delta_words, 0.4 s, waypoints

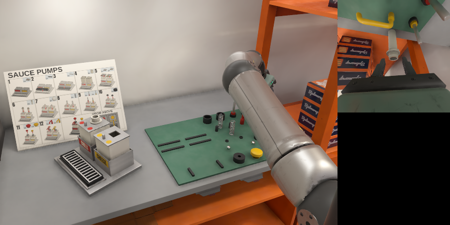R 409 528 1131, 47 78 42, -66 0 75, 48. Camera 1458, 0 48 88, 100 1 0

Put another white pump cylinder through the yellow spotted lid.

R right 1 down 12 tipnear 2 tipleft 3
